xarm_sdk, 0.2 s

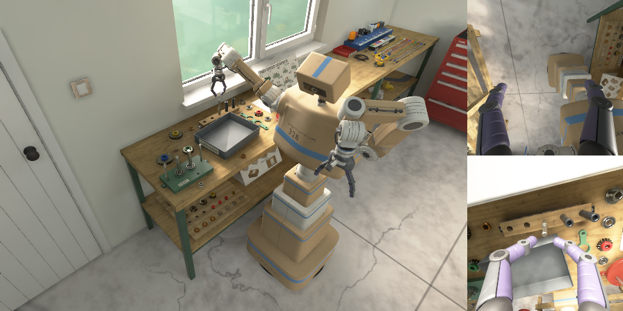R 10 -739 183, 0 0 -100, -97 26 0, 26, tips 0 -22 146, 0 21 146. L 329 281 366, 0 0 -100, 0 -100 0, 126, tips 0 75 146, 0 -74 147. Base. Camera 1102 569 1151, -51 -55 -66, -73 68 0
right.set_servo_cartesian([9.8, -738.8, 183.0, 179.9, -0.3, -104.9])
right.set_gripper_position(177)
right.move_thumb(0.0, -21.7, 145.9)
right.move_index(0.0, 21.2, 146.4)
left.set_servo_cartesian([328.7, 281.0, 366.2, -180.0, 0.1, 0.0])
left.set_gripper_position(850)
left.move_thumb(0.0, 74.6, 146.0)
left.move_index(0.0, -74.1, 146.5)
base.move(0.0, 0.0, 0.0)

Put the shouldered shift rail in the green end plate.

right.set_servo_cartesian([10.2, -737.9, 179.7, 179.9, -0.3, -105.0])
right.set_gripper_position(176)
right.move_thumb(0.0, -21.6, 145.9)
right.move_index(0.0, 21.7, 146.3)
left.set_servo_cartesian([328.6, 280.8, 366.4, -180.0, 0.1, 0.0])
base.move(-0.1, 0.0, 0.0)
